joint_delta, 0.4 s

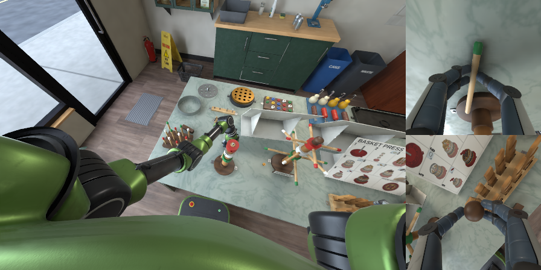R joints 88 25 80 68 -107 70, 269 -756 214, 51 -19 -84, -75 -57 -33, 28, tips 0 -23 145, 12 22 146, -12 22 146. L joints -26 33 44 41 -81 90, 537 -85 20, -11 4 -99, -34 -94 0, 7, tips 0 13 145, 12 -11 147, -12 -12 146. Torso joints 729. Base. Camera 99 10 898, 49 10 -86, 20 -98 0

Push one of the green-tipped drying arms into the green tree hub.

R500500500500500500485t500521492i500486495m500482494 L502459678487430602493t500492497i500509497m500507497 B500500500
